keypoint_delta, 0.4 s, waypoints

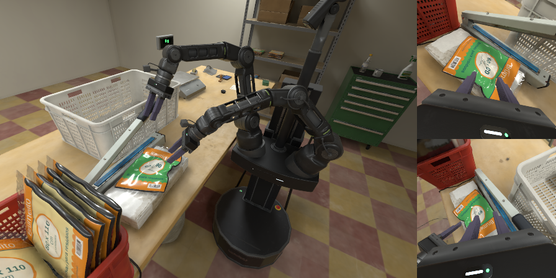R -213 424 711, -33 87 -37, -76 -1 65, 36. L -117 573 636, -66 75 -5, -9 -1 100, 55. Camera 712, 5 59 80, 100 -8 0

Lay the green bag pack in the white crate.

R486563439590505477469504501 L611481465480487489508494471
